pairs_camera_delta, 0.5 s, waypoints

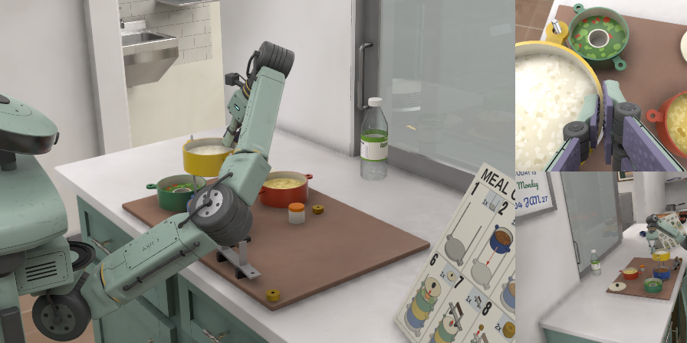R -62 -74 1792, -39 63 67, 69 -28 67, 2. Base. Camera 1819, -3 -93 -36

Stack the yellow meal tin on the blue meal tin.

position x=+3 y=+69 z=+26 rotation rx=-0.3 ry=-0.2 rz=+0.3 grip=-2 | base forward=+0 left=+0 turn_left=+0.0
